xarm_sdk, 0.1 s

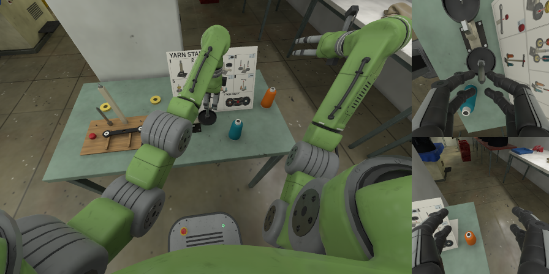R 622 -472 348, 83 -17 -53, -21 -98 -1, 116, tips 18 -66 147, 18 66 147, -18 66 146, -18 -66 147. L 578 -95 161, -1 1 -100, 95 -31 -1, 20, tips 18 18 146, 18 -18 146, -18 -16 146, -18 16 146. Base. Camera 102 -11 659, 53 -6 -85, -12 -99 0
right.set_servo_cartesian([621.5, -471.5, 347.7, -179.3, -58.0, -12.6])
right.set_gripper_position(782)
right.move_thumb(18.4, -66.1, 146.6)
right.move_index(18.4, 65.9, 146.6)
right.move_middle(-18.4, 65.8, 146.3)
right.move_ring(-18.4, -65.9, 146.8)
left.set_servo_cartesian([578.4, -95.2, 161.3, -179.6, -0.2, 72.1])
left.set_gripper_position(134)
left.move_thumb(18.4, 18.3, 146.4)
left.move_index(18.4, -17.6, 146.3)
left.move_middle(-18.4, -16.0, 146.0)
left.move_ring(-18.4, 16.0, 146.2)
base.move(0.0, 0.0, 0.0)

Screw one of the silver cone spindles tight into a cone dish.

right.set_servo_cartesian([621.7, -471.4, 347.7, -179.5, -58.0, -12.5])
right.set_gripper_position(785)
right.move_index(18.4, 66.1, 146.6)
right.move_middle(-18.4, 65.2, 146.6)
right.move_ring(-18.4, -65.4, 146.6)
left.set_servo_cartesian([587.0, -95.1, 161.9, -179.7, -0.3, 100.6])
left.set_gripper_position(136)
left.move_index(18.4, -17.3, 146.2)
left.move_middle(-18.4, -18.0, 146.1)
left.move_ring(-18.4, 17.4, 146.4)
